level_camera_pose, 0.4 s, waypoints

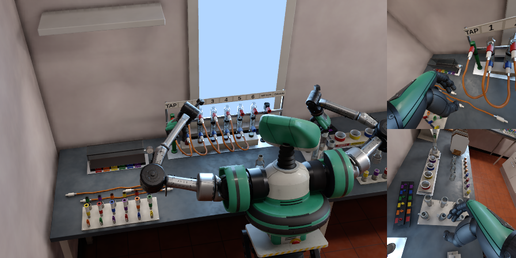R 563 1287 1630, -25 92 31, 93 32 -19, 29, tips 15 25 124, 24 69 125, 6 69 125, -10 40 66, -21 40 60. L -83 1237 1509, 13 99 1, 82 -10 -57, 26, tips 15 -26 124, 24 -67 125, 6 -68 125, -10 -40 66, -21 -39 59. Base. Camera 1520, -1 62 79, 100 2 0
R641822658475592531593532481029t500500500i500500500m500500500r500500500l500500500 L479809627513599501582490443026t500500500i500500500m500500500r500500500l500500500 B500500500

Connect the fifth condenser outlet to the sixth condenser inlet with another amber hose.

R640821657475591532593532481029t500499501l499500500 L478809627513599501582489443027t499500500i500499500r500500499 B467572498
